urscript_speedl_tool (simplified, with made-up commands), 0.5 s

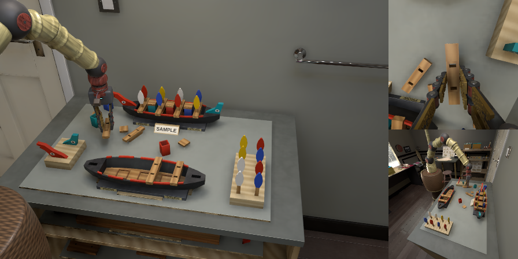R -386 873 1223, -1 100 -1, -100 -1 -10, 25. Base. Camera 966, -1 59 81, 100 1 0

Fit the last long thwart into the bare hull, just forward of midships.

speedl(in_tool([0.012, -0.005, -0.013, 0.00, 0.00, 0.00]), a=5)
rq_move(224)
set_base([0.000, 0.000, 0.000])
